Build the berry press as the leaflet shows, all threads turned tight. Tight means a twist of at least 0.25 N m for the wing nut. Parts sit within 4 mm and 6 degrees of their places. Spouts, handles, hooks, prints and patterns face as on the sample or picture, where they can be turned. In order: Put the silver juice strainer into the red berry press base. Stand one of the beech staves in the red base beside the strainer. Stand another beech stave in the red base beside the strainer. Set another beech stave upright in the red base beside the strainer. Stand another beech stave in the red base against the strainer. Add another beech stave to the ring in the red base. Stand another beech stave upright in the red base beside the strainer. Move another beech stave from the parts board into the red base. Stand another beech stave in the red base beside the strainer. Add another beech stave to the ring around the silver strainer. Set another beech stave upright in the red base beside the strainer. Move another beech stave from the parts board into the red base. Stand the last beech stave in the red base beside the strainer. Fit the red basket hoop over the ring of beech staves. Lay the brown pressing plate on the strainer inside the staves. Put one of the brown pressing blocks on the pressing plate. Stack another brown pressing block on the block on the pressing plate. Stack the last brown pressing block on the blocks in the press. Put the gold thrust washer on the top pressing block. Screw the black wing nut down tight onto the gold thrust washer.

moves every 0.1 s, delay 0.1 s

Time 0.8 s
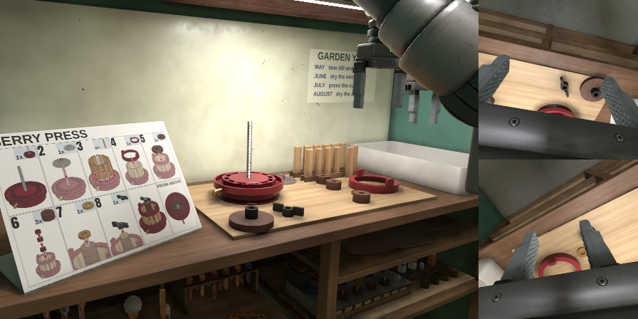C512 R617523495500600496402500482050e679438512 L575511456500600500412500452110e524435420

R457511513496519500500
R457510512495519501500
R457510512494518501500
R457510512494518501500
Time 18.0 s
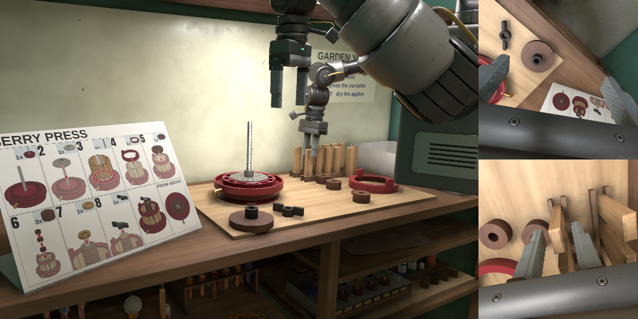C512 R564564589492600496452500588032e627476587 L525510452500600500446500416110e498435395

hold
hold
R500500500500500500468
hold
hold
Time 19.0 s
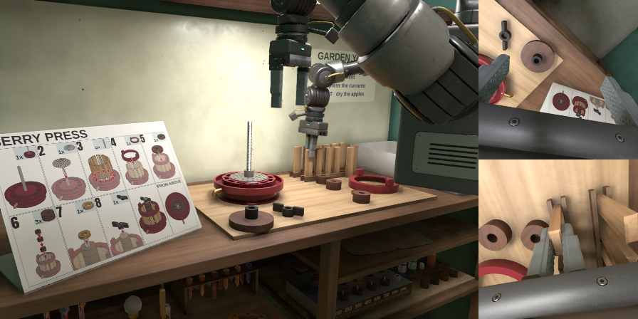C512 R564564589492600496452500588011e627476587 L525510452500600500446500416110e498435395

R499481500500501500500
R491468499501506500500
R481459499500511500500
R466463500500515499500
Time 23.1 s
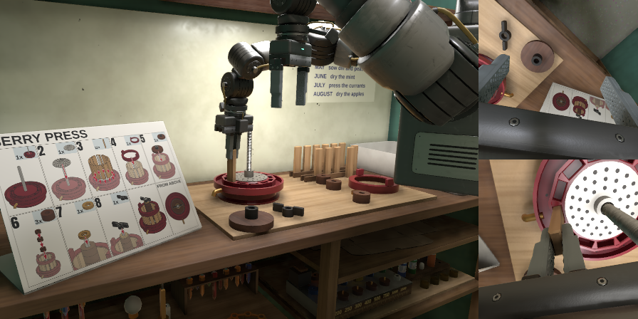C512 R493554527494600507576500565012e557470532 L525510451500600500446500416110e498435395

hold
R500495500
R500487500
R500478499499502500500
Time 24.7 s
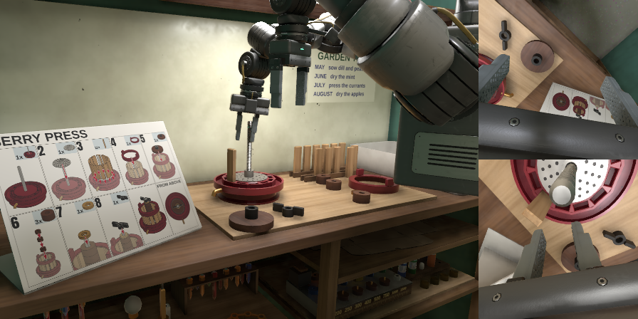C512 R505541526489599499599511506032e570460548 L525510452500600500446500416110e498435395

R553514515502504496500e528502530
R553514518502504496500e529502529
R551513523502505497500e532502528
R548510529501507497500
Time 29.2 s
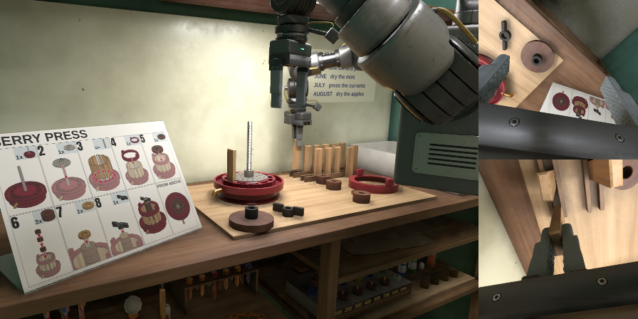C512 R554556602504600502547500412011e607471580 L525510451500600500446500416110e498435395

R493494466493515503500e510492501
R496494452494512500500e508490500
R500494443495509497500e503493499
R502495442496506495500e497491496
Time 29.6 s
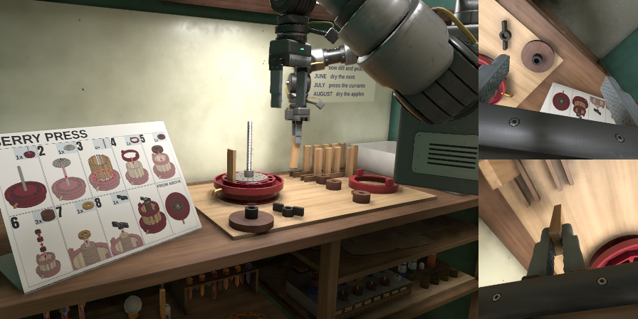C512 R551552588499600492527493404011e610468581 L525510452500600500446500416110e498435395

R504497443496503494500e491488492
R505498442496502493500e487490491
R504498443497502493500e483495491
R502497442497502493500e478492488
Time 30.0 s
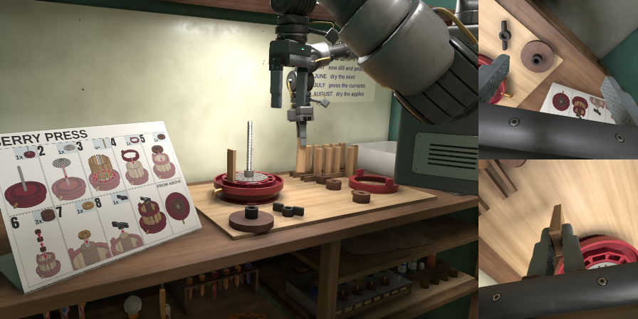C512 R553551564506599487520486403011e608464578 L525510452500600500446500416110e498435395

R498497444497503493500e475489484
R493497444497504495500e473492483
R485497446498506496500e470498483
R477496449498508498500e468501481
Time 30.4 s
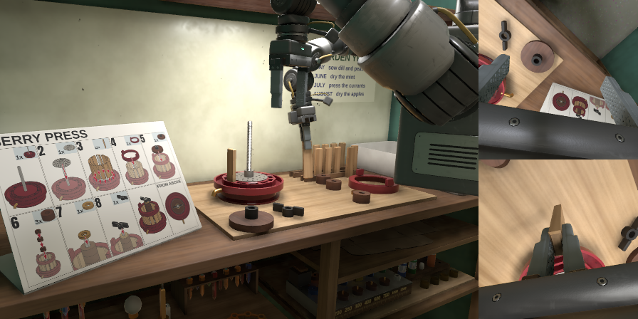C512 R552549540515598484513482403011e597460572 L525510451500600500446500416110e498435395

R467496456499510501500e468502479
R458495464500512503500e469503478
R451495473501513505500e470502476
R446496481503514506500
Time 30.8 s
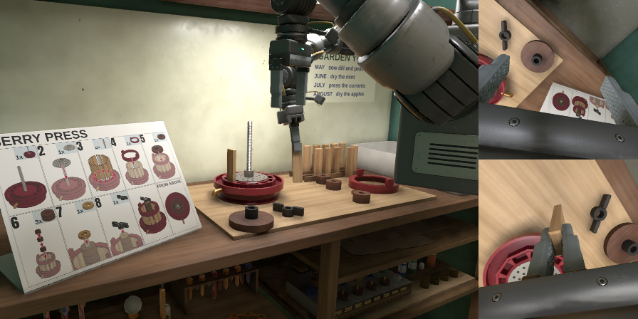C512 R539547520512597481499481402011e584461563 L525510451500600500446500416110e498435395

R443496490505515506500
R444497498506514504500
R448500509508513499500
R454502518510512496500
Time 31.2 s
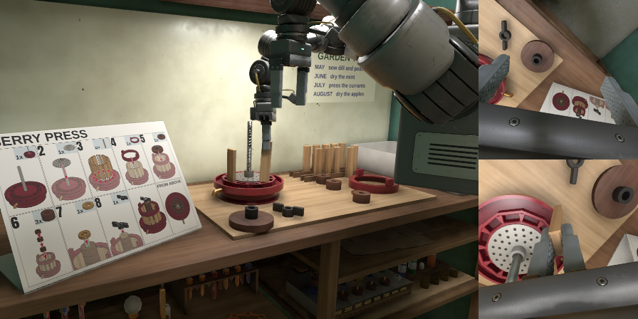C512 R516546515502599485479486403011e570462549 L525510452500600500446500416110e498435395

R469502518509508495500
R483501515507504496500
R493500510504501498500
hold
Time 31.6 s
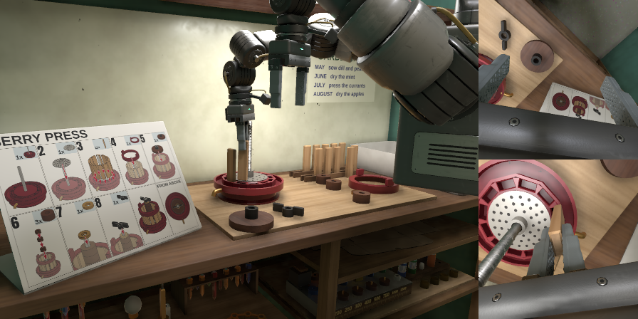C512 R501547521508600496466499406011e558464530 L525510451500600500446500416110e498435395

hold
hold
R500504501
R499507501
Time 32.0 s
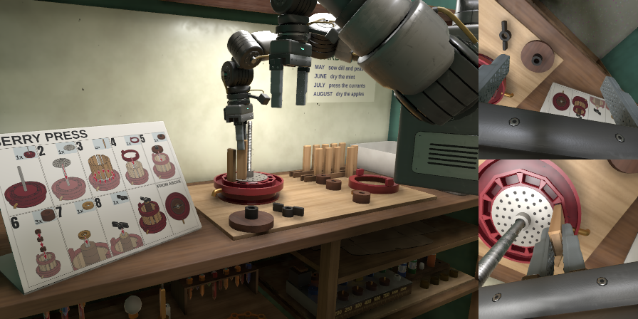C512 R501547522508600497466500406011e557465529 L525510452500600500446500416110e498435395

R499509501
R500509501501500499500
R501510500
R500512500e500505502
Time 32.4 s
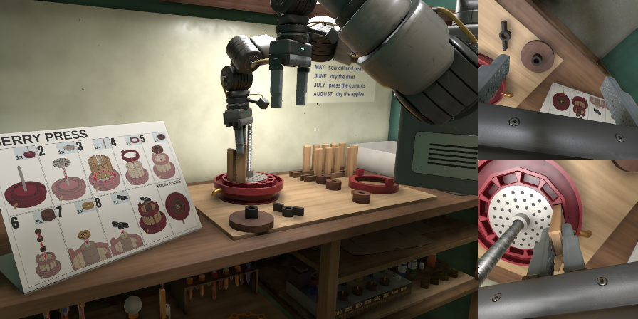C512 R501551522509600498466501406011e556468529 L525510452500600500446500416110e498435395

R500511500e501504503
R500508501e500503501
R500504501
hold
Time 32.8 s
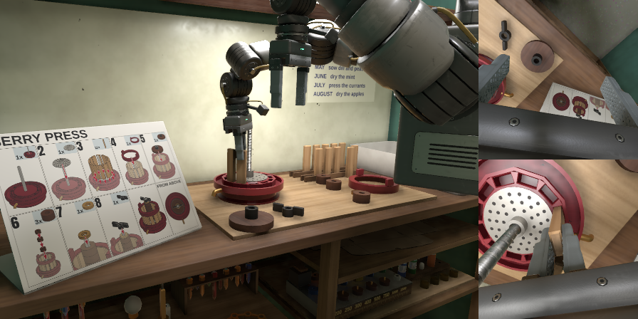C512 R501554522509600498467501406011e556469529 L525510452500600500446500416110e498435395

hold
R500502500500500500500
hold
hold
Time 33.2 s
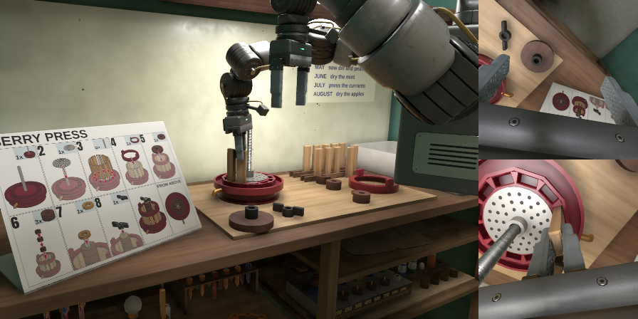C512 R501554522509600498466501406011e556469529 L525510451500600500446500416110e498435395

R500502500500500500510
hold
hold
hold
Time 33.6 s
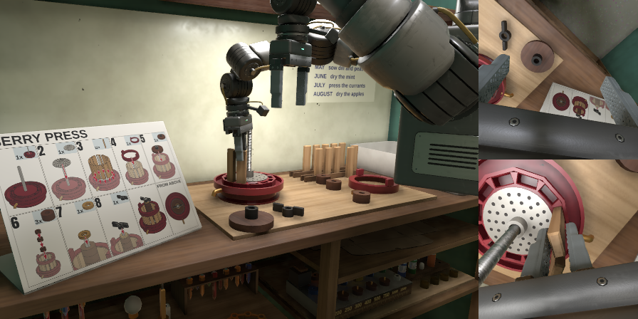C512 R501555522509600498466501406021e556469529 L525510451500600500446500416110e498435395

R501498500
R501491500
R500483500500500501500
R499474499498499504500
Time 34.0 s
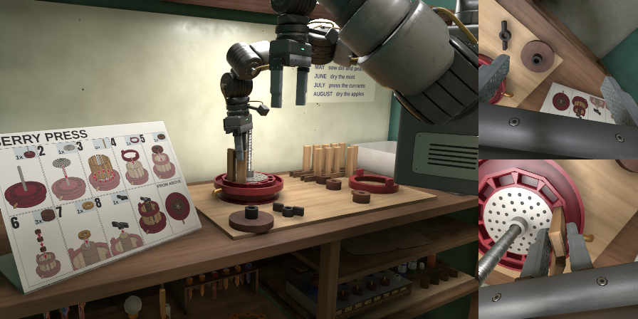C512 R501553522509600498466501406021e556468529 L525510452500600500446500416110e498435395

R500469499496498507511
R500474499494496511500
R503484499493495514500
R512494503493493514500
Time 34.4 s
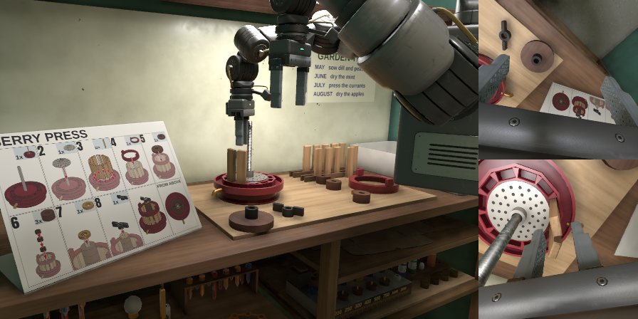C512 R501542522499600493470493405032e563461537 L525510451500600500446500416110e498435395

R524501509495491512500e540500550
R536509515498490506500
R545514520501490500500
R548518522503491496500
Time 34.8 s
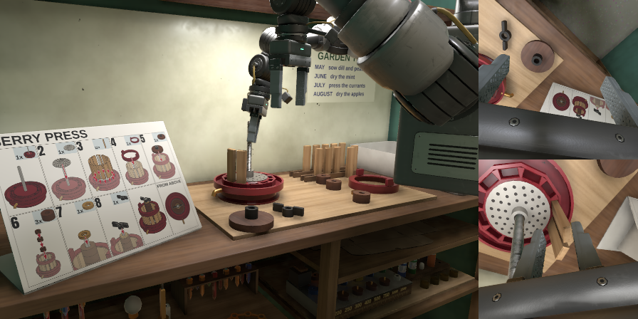C512 R513543527484598485486483403032e582461561 L525510452500600500446500416110e498435395

R547519523504492494500
R547520525505492493500e522500516
R547519526506491494500e521499514
R546517527506491494500e522500514
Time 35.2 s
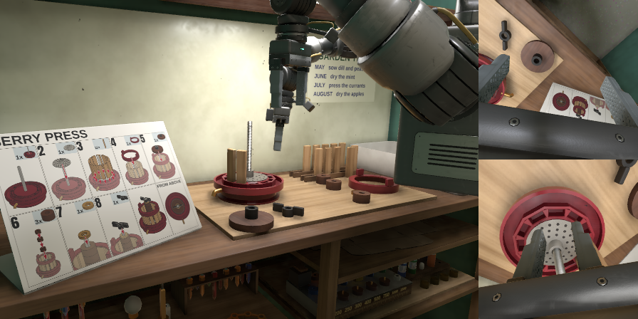C512 R530550536492599489496489401032e590462568 L525510452500600500446500416110e498435395

R546515529506492495500
R544512532507492496500
R542508535507491498500
R540505538506491499500e537499515
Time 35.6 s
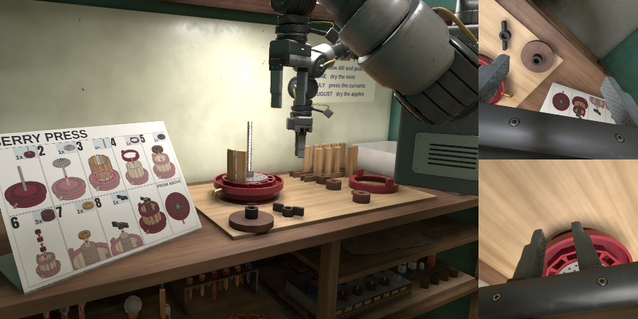C512 R552557551500600500510500400032e605463577 L525510452500600500446500416110e498435395

R538502539506491501500
R535498541506490503500
R533495543506490504500
R530492544505490505500
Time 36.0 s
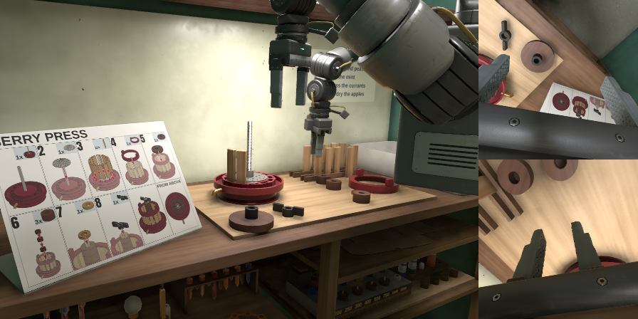C512 R568557568496600508524509403032e626465583 L525510451500600500446500416110e498435395

R527490545504489504500e553506506
R521491546502488501500e538504502
R513493543500487496500
R501497532498488491500
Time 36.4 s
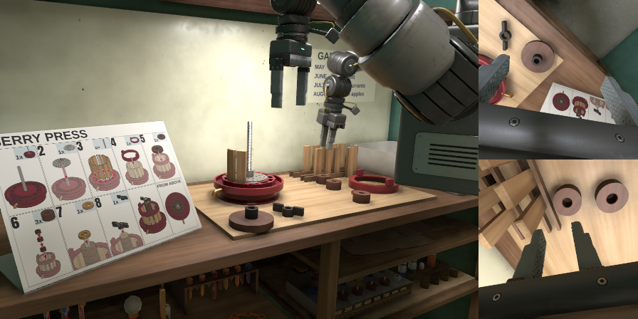C512 R578554588491599510539513409032e642467585 L526510452500600500446500416110e498435395

R490500519496491488500
R486501508497494489500
R490501501498497492500
R496500499499499496500
